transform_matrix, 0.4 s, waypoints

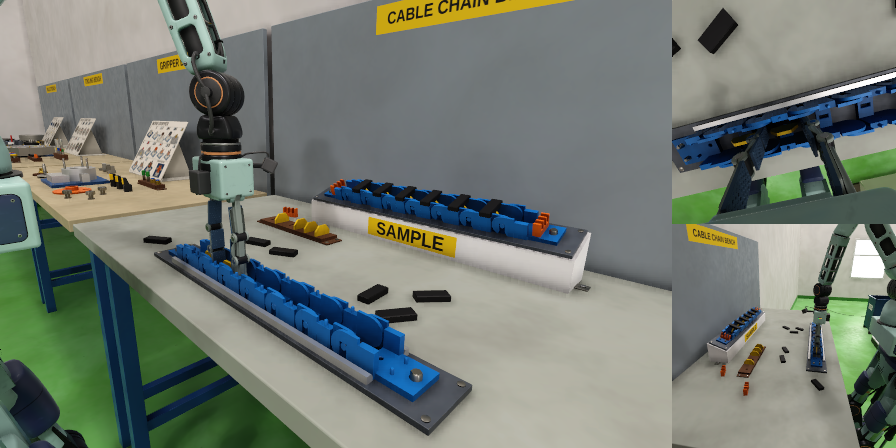R 352 -96 39, 0 0 -100, 0 -100 0, 57. Base. Camera 39 -666 282, 69 68 -26, 70 -71 2
matrix: 1.000 -0.001 0.003 0.352 -0.001 -1.000 -0.001 -0.096 0.003 0.001 -1.000 0.039; gripper: 0.057
base: 0.000 0.000 0.000

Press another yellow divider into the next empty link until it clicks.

matrix: 0.999 0.035 0.003 0.359 0.035 -0.999 -0.001 -0.090 0.003 0.001 -1.000 0.071; gripper: 0.062
